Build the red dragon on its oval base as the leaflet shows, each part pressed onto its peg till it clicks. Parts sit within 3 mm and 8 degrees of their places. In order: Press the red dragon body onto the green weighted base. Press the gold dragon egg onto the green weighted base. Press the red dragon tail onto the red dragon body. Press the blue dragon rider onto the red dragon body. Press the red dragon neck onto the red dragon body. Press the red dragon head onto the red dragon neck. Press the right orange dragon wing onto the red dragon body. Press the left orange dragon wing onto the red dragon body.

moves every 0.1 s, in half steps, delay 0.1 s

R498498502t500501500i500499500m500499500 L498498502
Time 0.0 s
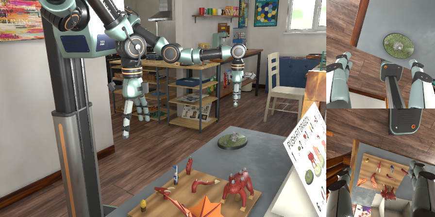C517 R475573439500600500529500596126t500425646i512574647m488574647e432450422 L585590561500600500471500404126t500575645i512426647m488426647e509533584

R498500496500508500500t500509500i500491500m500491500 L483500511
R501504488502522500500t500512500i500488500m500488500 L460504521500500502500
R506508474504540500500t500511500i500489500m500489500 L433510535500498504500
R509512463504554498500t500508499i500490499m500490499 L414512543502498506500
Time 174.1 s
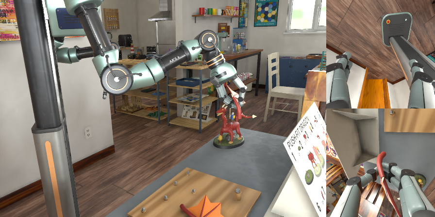C517 R563567475548587490424547546000t500494645i512507646m488507646e464541456 L417583587478597492515495401126t500575645i512426647m488426647e352528576

B501500578
B501500578
R498498498 B501500576
B501500570
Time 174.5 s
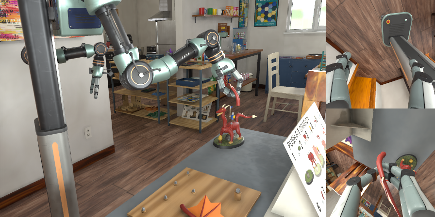C517 R569567513549587501416547527000t500494645i512507646m488507646e477541472 L401583589481597487538495408126t500575645i512426647m488426647e340528563

B500500562
B500501555
B501500546
B501500535
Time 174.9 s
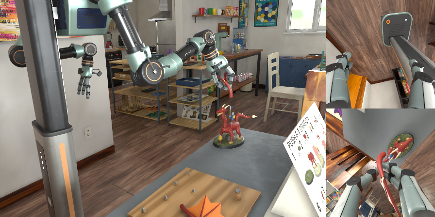C517 R568567541548587509413547512000t500494645i512507646m488507646e484541485 L389583587483597484553495415126t500575645i512426647m488426647e334528552

B500500523
Rt500519490i500483491 B500500510
hold
hold
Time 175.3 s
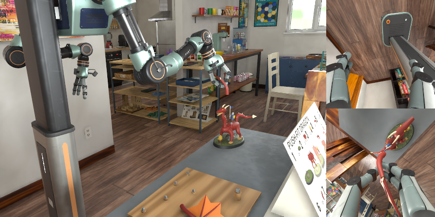C517 R567567548548587511412547509000t500494645i512507646m488507646e485541489 L387583587484597483556495417126t500575645i512426647m488426647e332528549

hold
hold
hold
R498518498500500502500
R498542498500498504500
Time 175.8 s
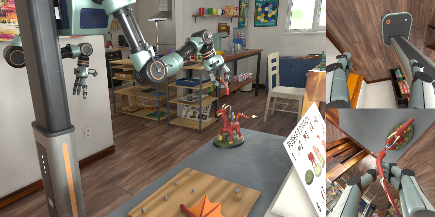C517 R567567548548587511412547509000t500494645i512507646m488507646e485541488 L387583587484597483556495417126t500575645i512426647m488426647e332528549

R498566498500498506500
R498584498499498508500
R498590496497496508500
R498578496498496506500
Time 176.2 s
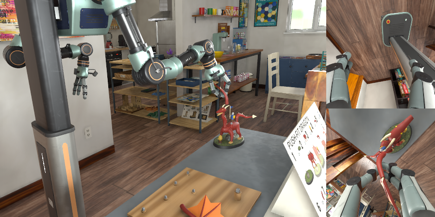C517 R567583547543590511410542507000t500494645i512507646m488507646e483541488 L387583587484597483556495417126t500575645i512426647m488426647e332528549

R498558498500498504500
R496536500
R496518500
R498510498
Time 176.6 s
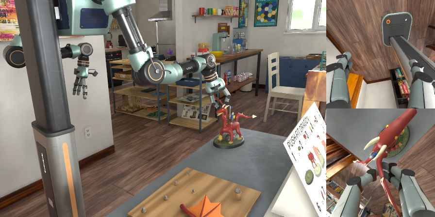C517 R567595547540591511409540505000t500494645i512507646m488507646e483542489 L387583587484597483556495417126t500575645i512426647m488426647e332528549

R498504498
hold
hold
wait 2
R498500498502500500500
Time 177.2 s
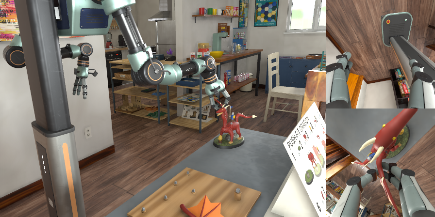C517 R567596547541591511409540505000t500494645i512507646m488507646e483542489 L387583587484597483556495417126t500575645i512426647m488426647e332528549

R496504498
R496506498502500502500
R498506500
R500506500
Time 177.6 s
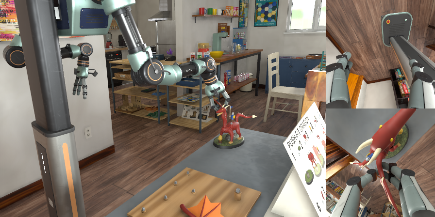C517 R566597547540591512408539506000t500494645i512507646m488507646e483542488 L387583587484597483556495417126t500575645i512426647m488426647e332528549

R498508500
R498506498
R498504498
R498502498
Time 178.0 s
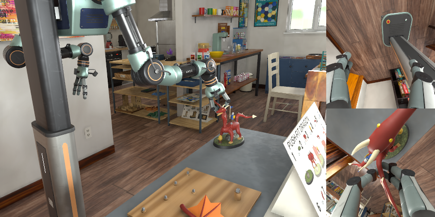C517 R567599547540591512408539506000t500494645i512507646m488507646e483542489 L387583587484597483556495417126t500575645i512426647m488426647e332528549

hold
hold
R498502500
R498506500
R498508498
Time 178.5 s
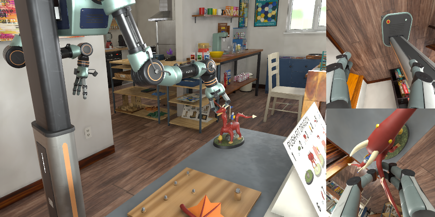C517 R566600547540591512408539506000t500494645i512507646m488507646e483542489 L387583587484597483556495417126t500575645i512426647m488426647e332528549

R498508498
R498508498
hold
hold
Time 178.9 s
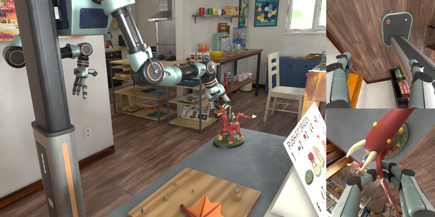C517 R567601547540591512408540506000t500494645i512507646m488507646e483542489 L387583587484597483556495417126t500575645i512426647m488426647e332528549

hold
R498504498
R498500498
R498498498
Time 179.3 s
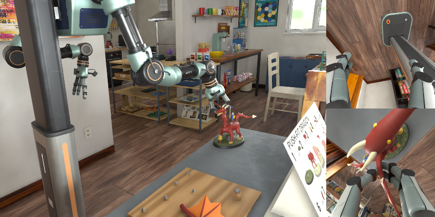C517 R566600547540591512408539506000t500494645i512507646m488506646e483542489 L387583587484597483556495417126t500575645i512426647m488426647e332528549

R498496498
hold
hold
R498496500
hold
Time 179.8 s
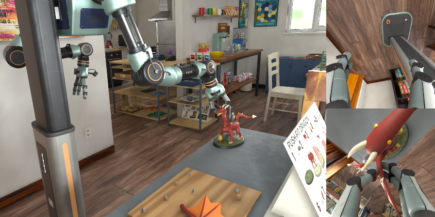C517 R566600547540591512408539506000t500492646i512508647m488508647e483542489 L387583587484597483556495417126t500575645i512426647m488426647e332528549

hold
Rt500510496i500492497m500491496
Rt500499500i500499500m500499500
Rt500498500i500501500m500501500
Rt500497500i500502500m500502500
Rt500497499i500503499m500503499
Rt500492499i500508499m500508499
Rt500490500i500510500m500510500
R498498498i500507500
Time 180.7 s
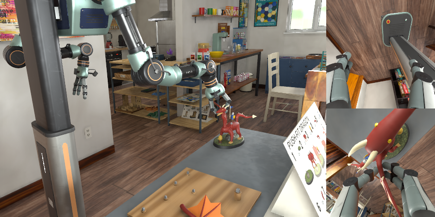C517 R567600547540591512408539506013t500484645i512515646m488515646e483542489 L387583587484597483556495417126t500575645i512426647m488426647e332528549

Ri500504501
hold
R492490495
R483476491
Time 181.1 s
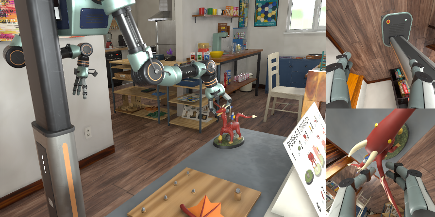C517 R566599547540591512408539506022t500480646i512519647m488519647e482542488 L387583587484597483556495417126t500575645i512426647m488426647e332528549

R475466488
R471460486
R469458483
R467454483
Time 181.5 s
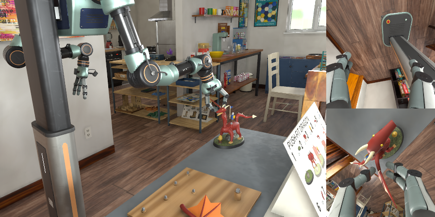C517 R560591544540591512408539506022t500480646i512519647m488519647e478543483 L387583587484597483556495417126t500575645i512426647m488426647e332528549

R469444483
R473430486
R481434486502508504500
R489454485507520509500
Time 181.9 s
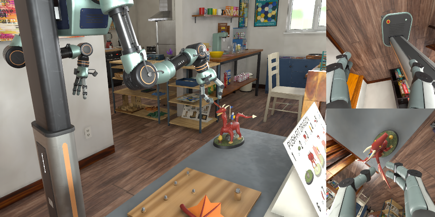C517 R555578541539591512408538508022t500480646i512519647m488519647e477543479 L387583586484597483556495417126t500575645i512426647m488426647e332528549

R496478480513536511500
R494496469519552516500
R491508461523562518500
R491512459522566520500
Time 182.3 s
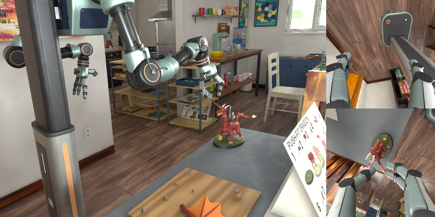C517 R553577535534593511414526544022t500480646i512519647m488519647e481541472 L387583587484597483556495417126t500575645i512426647m488426647e332528549

R489514457520566520500
R489516457518568520500
R490518455519570518500
R490516455517568517500
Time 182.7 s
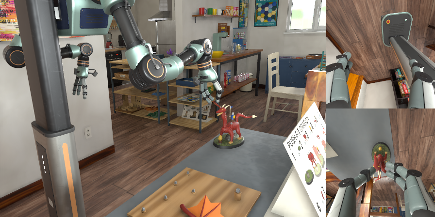C517 R551581526526596510445506584022t500480646i512519647m488519647e485536460 L387583586484597483556495417126t500575645i512426647m488426647e332528549

R488516453515568517500
R490516451513568517500
R490516451513572517500
R488514451511572515500
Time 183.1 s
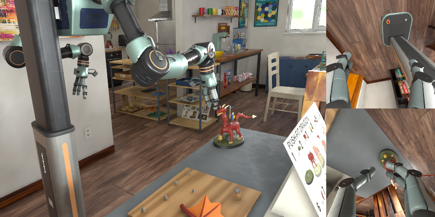C517 R549584515518598509494492600022t500480646i512519647m488519647e488530449 L387583586484597483556495417126t500575645i512426647m488426647e332528549

R488514451509570515500
R490514451509570515500
R492516449507570513500
R492516449507572513500
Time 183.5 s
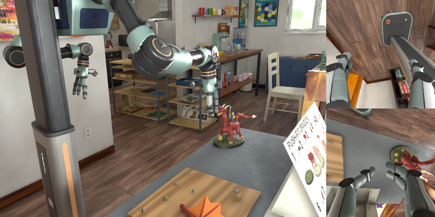C517 R547588505512599507545488588022t500480646i512519647m488519647e491521439 L387583586484597483556495417126t500575645i512426647m488426647e332528549

R490516449505574512500
R492514449505572512500
R492514449503570510500
R494514449501570510500
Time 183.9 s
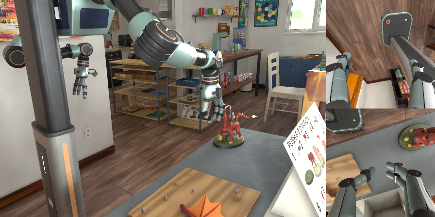C517 R545592493507600505585492551022t500480646i512519647m488519647e494511431 L387583586484597483556495417126t500575645i512426647m488426647e332528549

R494514449501572510500
R494514449501572508500
R496514452501572508500
R496514450499574508500
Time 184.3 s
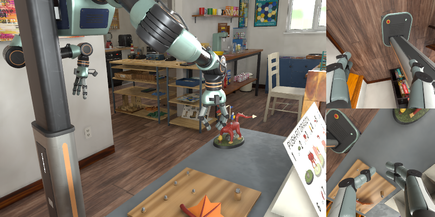C517 R544595482502600504600498500022t500480646i512519647m488519647e496501426 L387583586484597483556495417126t500575645i512426647m488426647e332528549

R498514450498572506500
R498514450498572506500
R500514450498574506500
R502512452498572504500
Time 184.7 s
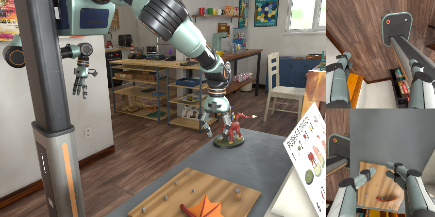C517 R544599471499600502585502448022t500480646i512519647m488519647e499495424 L387583586484597483556495417126t500575645i512426647m488426647e332528549

R502514452496572504500
R502514452496574504500
R504514452496572502500
R506512452496572502500
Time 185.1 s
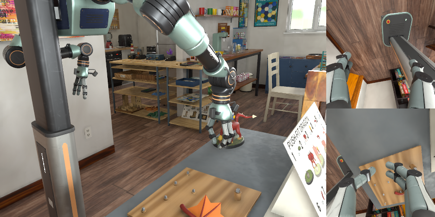C517 R544602461497600500546502411022t500480646i512519647m488519647e499492423 L387583586484597483556495417126t500575645i512426647m488426647e332528549

R506512454496572502500
R508514454494572500500
R508514454494572500500
R510514455494574498500
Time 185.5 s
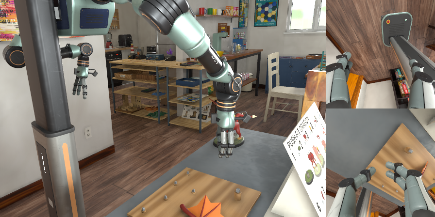C517 R546605450496600499494499400022t500480646i512519647m488519647e498492422 L387583586484597483556495417126t500575645i512426647m488426647e332528549

R512514455494574498500
R514514457494572496500
R513512461494566496500
R511510467496556496500
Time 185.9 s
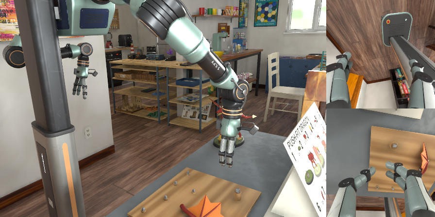C517 R549609441497600497444496417022t500480646i512519647m488519647e496496423 L387583586484597483556495417126t500575645i512426647m488426647e332528549

R508506477496540498500
R503502488498524498500
R500500496498512498500
hold
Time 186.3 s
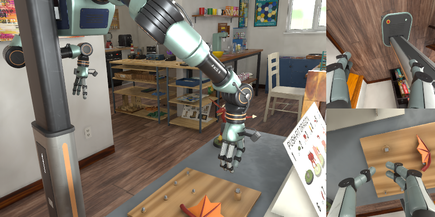C517 R551610437498600496428496431022t500480646i512519647m488519647e496498423 L387583586484597483556495417126t500575645i512426647m488426647e332528549

R500498502500500500500
hold
hold
B501502496
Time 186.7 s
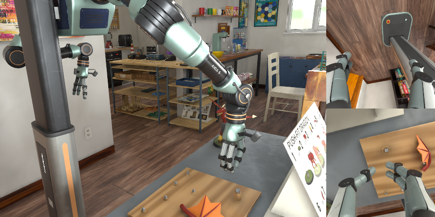C517 R551610437498600496427496431022t500480646i512519647m488519647e496498423 L387583586484597483556495417126t500575645i512426647m488426647e332528549

B503507484
B506514467
B509520452
B512525440
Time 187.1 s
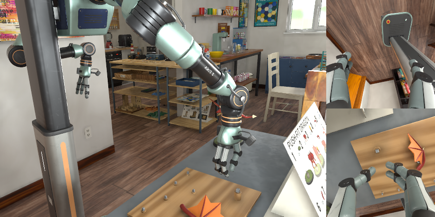C517 R542610430497600496422496438022t500480646i512519647m488519647e486498421 L391583592482597485549496413126t500575645i512426647m488426647e333528561

B513527434
B513527435
B512525439
B510521448
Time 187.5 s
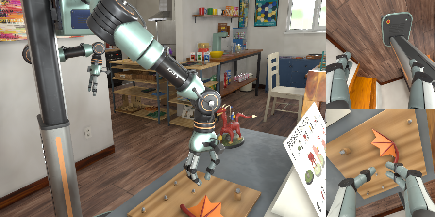C517 R519610418497600497411496454022t500480646i512519647m488519647e462498420 L402583607480597488531495405126t500575645i512426647m488426647e340528586

B507515462
B503507481
hold
hold
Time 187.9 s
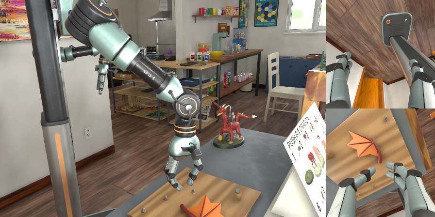C517 R510610415497600497408496460022t500480646i512519647m488519647e453498420 L407583611479597490524495403126t500575645i512426647m488426647e344528594

hold
hold
hold
R500498504
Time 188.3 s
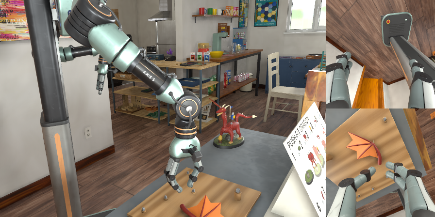C517 R510610414497600497408496460022t500480646i512519647m488519647e453498420 L407583610479597490524495403126t500575645i512426647m488426647e343528594

R500508502
R500520502
R500524502
R500520504
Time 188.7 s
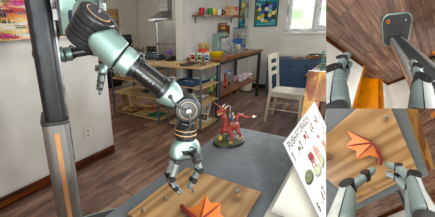C517 R510614414496600497408496460022t500480646i512519647m488519647e452503422 L407583610479597490524495403126t500575645i512426647m488426647e343528594

R500512504
R498506504
hold
hold
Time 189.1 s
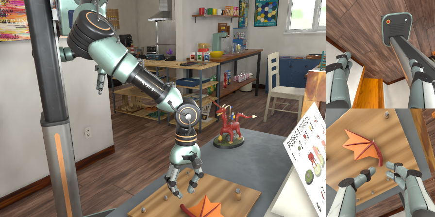C517 R510616415497600497408496460022t500480646i512519647m488519647e452506424 L407583610479597490524495403126t500575645i512426647m488426647e343528594

hold
hold
R500498502
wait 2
R498514500500498500500
R498532496
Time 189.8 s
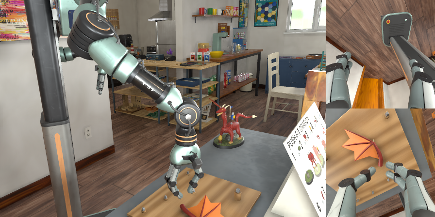C517 R510616414497600497408496460022t500480646i512519647m488519647e452508425 L407583610479597490524495403126t500575645i512426647m488426647e343528594

R498542496
R500544500500500500500
R498540502
R498530502
